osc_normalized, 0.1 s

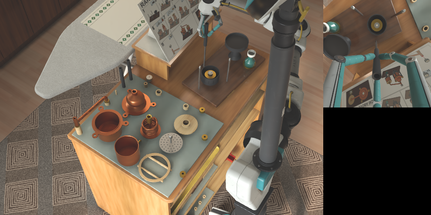R 542 -517 240, 4 0 -100, 90 43 4, 10, tips 0 -12 199, 9 5 198, -11 6 198. Base. Camera -146 678 1615, 37 -45 -81, -81 -58 -4

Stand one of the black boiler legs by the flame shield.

[0.000, 0.000, -0.052, 0.000, 0.000, 0.000, 1.00, 0.000, 0.000, 0.000, 0.000, 0.000, 0.000, 0.000, 0.000, 0.000, 0.000, 0.000, 0.000]
